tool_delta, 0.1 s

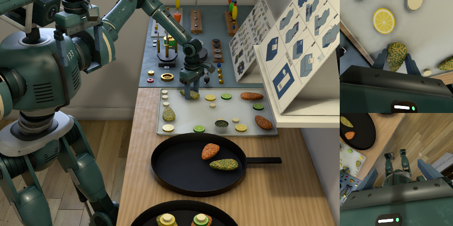R -237 539 1161, 0 100 0, -65 0 -76, 110. L 85 992 1734, 1 100 -1, -62 0 -78, 49. Base. Camera 1014, 0 53 85, 100 1 0

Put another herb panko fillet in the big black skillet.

R500500500 L505508483500500505498
